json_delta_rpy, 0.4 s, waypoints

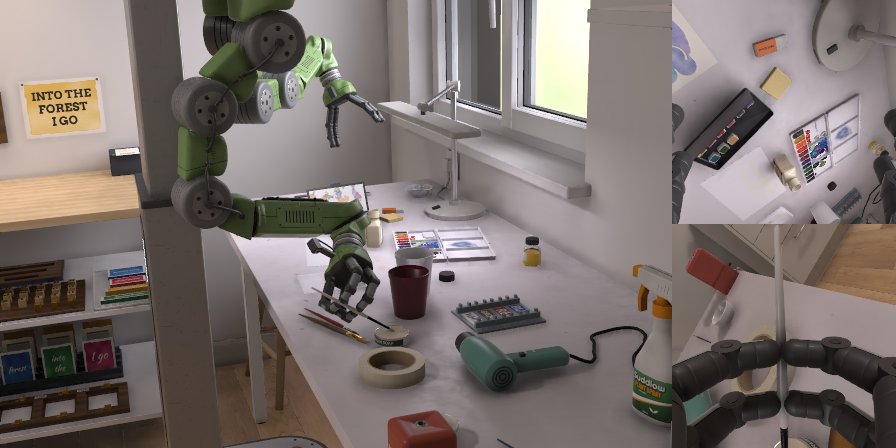R 158 -394 78, -26 -88 -41, -53 48 -70, 0, tips 19 -9 130, 18 7 131, -18 7 131, -18 -10 130. L 448 512 237, 30 -40 -87, 75 -47 47, 126, tips 18 74 147, 18 -74 147, -18 -74 147, -18 74 147. Base. Camera -217 -1787 649, 24 93 -27, 96 -26 -5

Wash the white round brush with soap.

{"right": {"position": {"x": -4.6, "y": -0.7, "z": 1.2}, "rotation": {"roll": 0.0, "pitch": 0.1, "yaw": 0.1}, "thumb": {"thumb_x": -0.2, "thumb_y": 18.0, "thumb_z": -14.0}, "index": {"index_x": 0.0, "index_y": -29.1, "index_z": -25.0}, "middle": {"middle_x": 1.0, "middle_y": -28.8, "middle_z": -26.0}, "ring": {"ring_x": 0.0, "ring_y": 29.3, "ring_z": -24.0}}, "left": {"position": {"x": -1.6, "y": -0.3, "z": 0.9}, "rotation": {"roll": 0.0, "pitch": -0.1, "yaw": 0.0}}}
